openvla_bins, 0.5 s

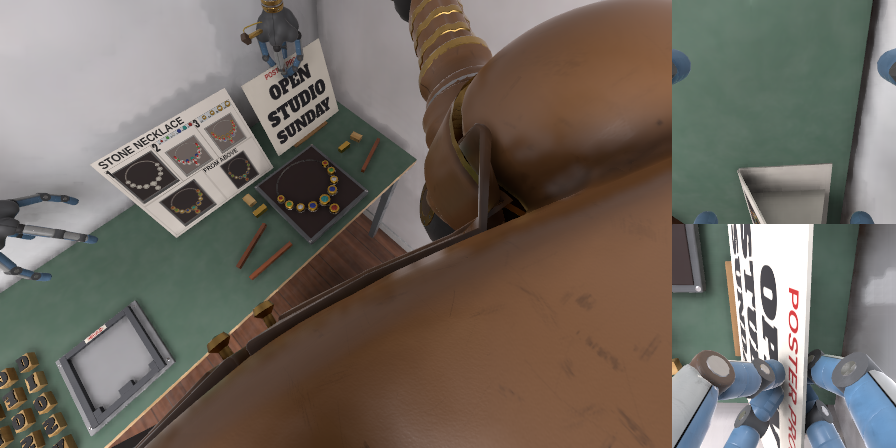R -172 -523 852, 0 41 91, -1 -91 41, 3, tips 0 -12 176, 14 1 178, 3 11 178, -14 0 176. L -760 36 682, 14 26 96, -99 -4 16, 190, tips 0 105 179, 105 0 179, 0 -105 179, -105 0 179. Base. Camera 810, 0 -40 -92

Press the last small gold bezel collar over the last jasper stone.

114 119 143 128 128 128 0 128 128 128 129 128 129 127 129 128 127 127 128 128 128 128 128 128 128 248 128 128 128 128 128 128 128 128 128 128 128 128 128 128 128
